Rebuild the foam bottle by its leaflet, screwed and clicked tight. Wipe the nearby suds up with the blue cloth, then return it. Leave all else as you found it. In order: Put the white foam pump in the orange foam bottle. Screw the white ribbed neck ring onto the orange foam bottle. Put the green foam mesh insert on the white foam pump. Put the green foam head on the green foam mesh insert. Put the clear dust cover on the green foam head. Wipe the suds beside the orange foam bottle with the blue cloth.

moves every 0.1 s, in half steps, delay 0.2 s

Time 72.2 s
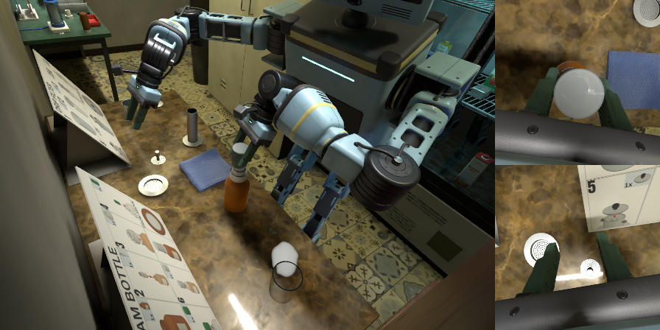C542 R427631430463588471438500579045e457583522 L507628394463591481454500589044e573588344

L500518500
L500518500
L500518500
L500516500
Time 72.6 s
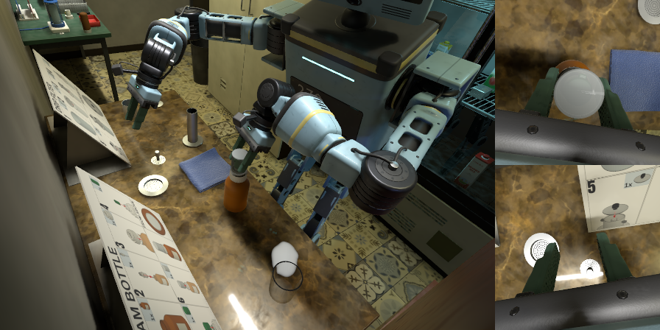C542 R427631430463588471438500579045e457583523 L507632394463591481454500589044e574590344

L499520498
L499524498
L499524498
hold
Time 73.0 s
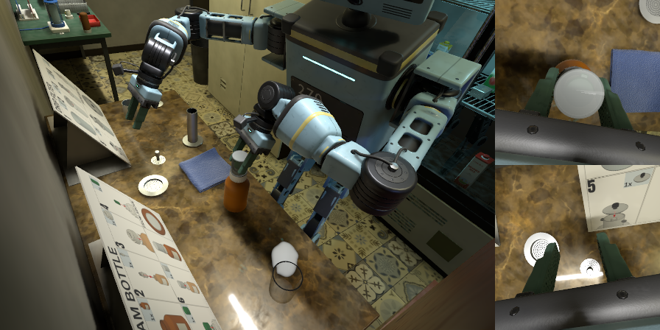C542 R427631430463588471438500579045e457583522 L507633395463591481454500589044e574591344

hold
hold
L497514499
L497502499
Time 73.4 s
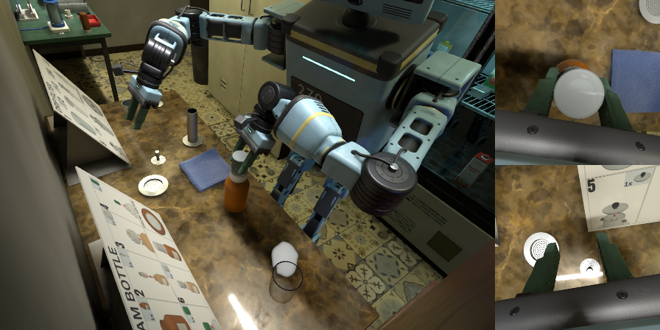C542 R427631430463588471438500579045e457583522 L507633395462591481454500589044e574591344

L497492499
L499484498
L500484500
hold
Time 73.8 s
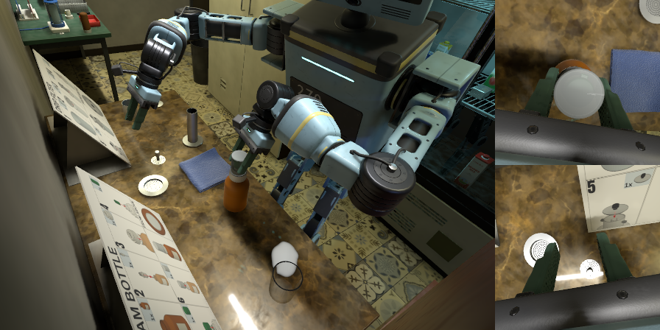C542 R427631430463588471438500579045e457583523 L506631394463591481454500589044e574590344

hold
hold
L500504500
L500508500
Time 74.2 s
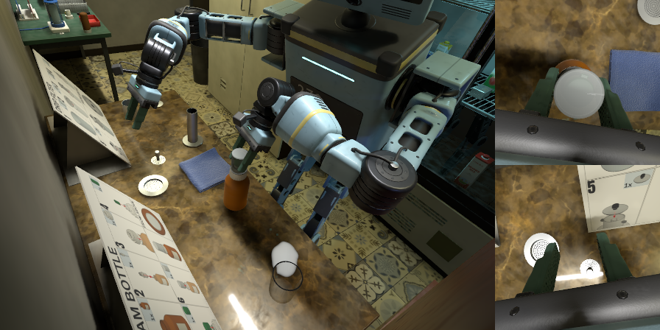C542 R427631430463588471438500579045e457583523 L507631394463591481454500589044e574590344

L500512500
L500510500500500500517
L502506499
hold
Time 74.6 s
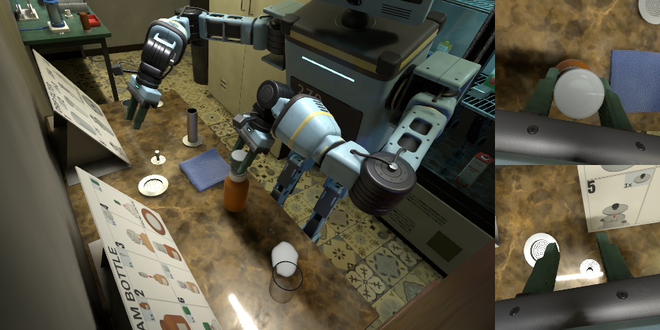C542 R427631430463588471439500579045e457583523 L506633394463591481454500589052e574591344

hold
R498500501 L500498500
R491500508 L500482500e496482501
R482500520500502500500 L498460504
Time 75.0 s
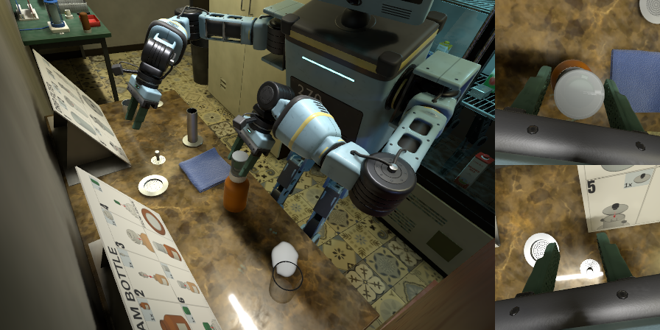C542 R427631430463588471438500579045e457583523 L507633394463591481454500589061e574591344

R473500531500504500500 L490436514500502500503
R467500537500506500500 L479424529500504500513
R469500533500506500500 L458436553500510500500
R480502523 L444466574500514500506
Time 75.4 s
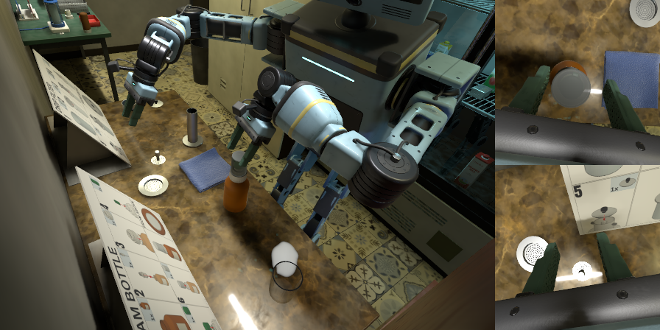C542 R421631436462588473441500581045e458583527 L504620397463591481455500589074e570583347

R489502512500502500500 L439502580498516501500
L442532578499518503500
L452562564501518504500
L460582551499518503500
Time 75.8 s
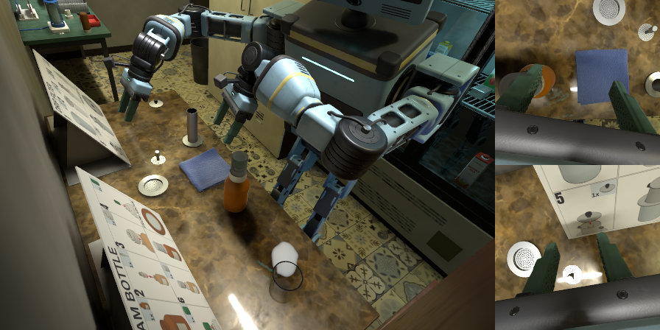C542 R418631439462588473442500582045e459583529 L491619414460591485466500594080e557581360

L465592548499518503500
L467594547499516503500
L469590543499514503500
L474578537501514502500
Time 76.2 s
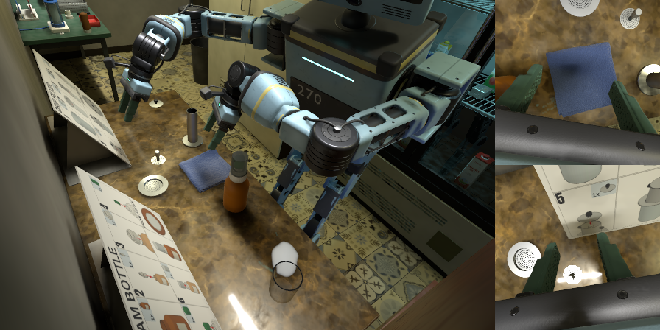C542 R419631439462588473442500582045e459583529 L483638425458590490478501598080e553591369

L482558527501510502500
L488538515501506502500
L496518508501504502500
L498506501
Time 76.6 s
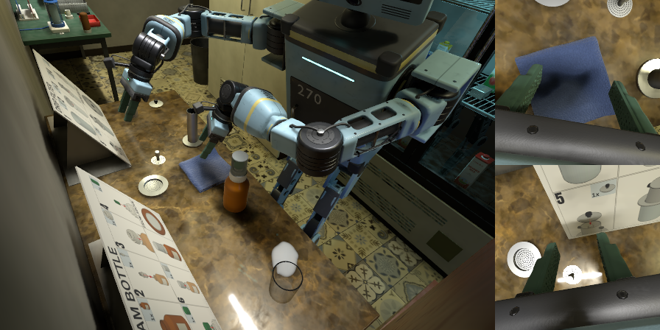C542 R419631439462588473442500582045e459583529 L478651431456590494486500599080e551597375

hold
hold
L503514498
L508532497
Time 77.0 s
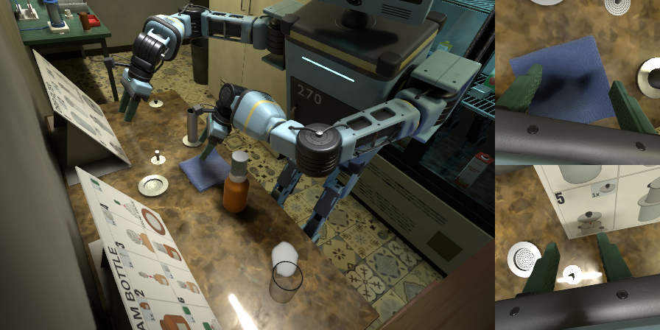C542 R419631439462588473442500582045e459583529 L478651432456590494487500599080e551598375

L511550495
L514562495
L512558497
L508548497
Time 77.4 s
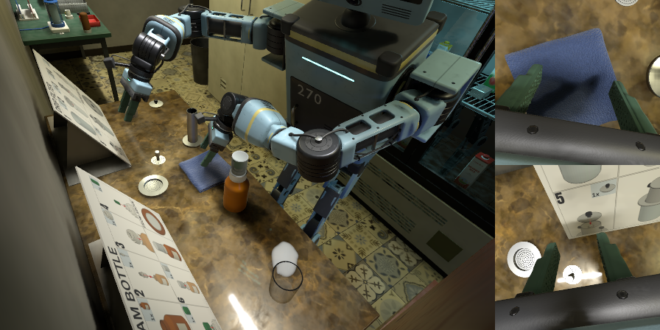C542 R419631439462588473442500582045e459583529 L480661431456590494487500599080e553603375

L503534498
L503526498e501506502
L502522499
L500518500
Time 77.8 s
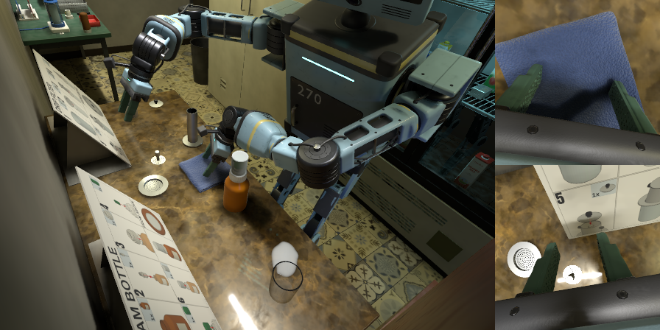C542 R419631439462588473442500582045e459583529 L481670430456590494486500599080e554607375

L501512502
hold
hold
L500508500500500500490
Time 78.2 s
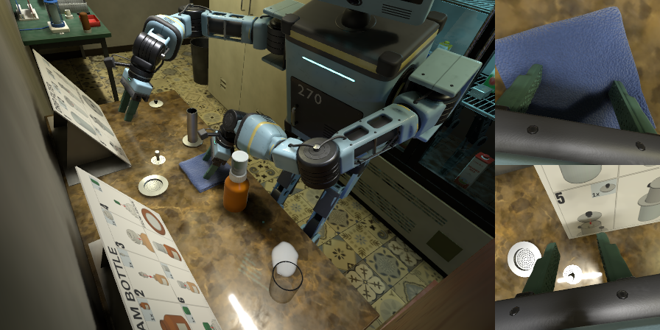C542 R419631439462588473442500582045e459583529 L481671430455589494486500599080e554608376

L500506500500500500490
L502506499499500498490
L502506499499500498490
L502506499501500497490
